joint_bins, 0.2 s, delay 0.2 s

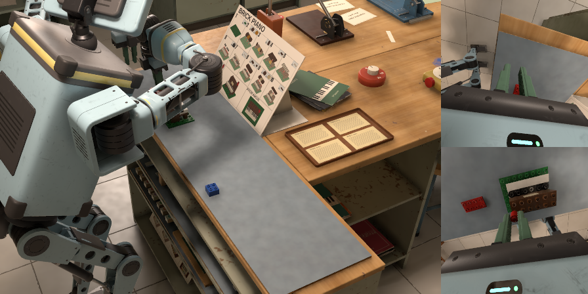R joints 122 -6 -87 90 88 -99 105, 410 101 915, 8 -10 -99, -15 -98 8, 14. L joints 123 70 -91 121 91 -91 -46, 429 333 895, 0 0 -100, 99 -13 0, 18. Torso joints 363. Base. Camera -414 -1357 1993, 46 62 -63, 80 -60 0

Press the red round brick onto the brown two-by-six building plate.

127 129 128 129 128 128 128 0 128 128 128 128 128 128 128 41 128 128 128 128
